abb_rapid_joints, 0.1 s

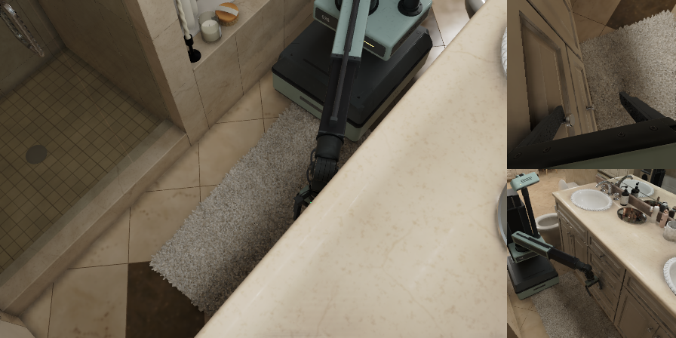R joints -28 248 -2 -69 29, 816 393 74, 34 14 -93, 1 -99 -14, 110. Torso joints 165. Camera 1265 654 1576, -29 -32 -90, -66 75 -6
MoveAbsJ [-27.8,247.9,-2.4,-68.7,29.4], vmax, fine, tool0;
g_MoveTo 110.0;
Set_torso [164.9];

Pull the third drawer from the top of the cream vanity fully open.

MoveAbsJ [-27.1,242.2,-2.1,-68.6,28.6], vmax, fine, tool0;
